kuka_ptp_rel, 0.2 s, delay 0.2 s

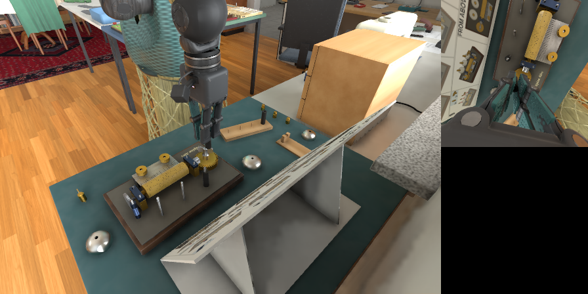R joints 146 8 10 112 -20 -37 95, 687 -190 157, 0 1 -100, -97 -25 0, 8. Torso joints 576. Base. Camera 1069 -358 470, -67 35 -65, 47 88 -1

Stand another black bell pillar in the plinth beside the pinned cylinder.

PTP_REL {A1 -1.29, A2 2.35, A3 -1.11, A4 -3.12, A5 -1.16, A6 -1.78, A7 -2.15}
GRIP(0.0)
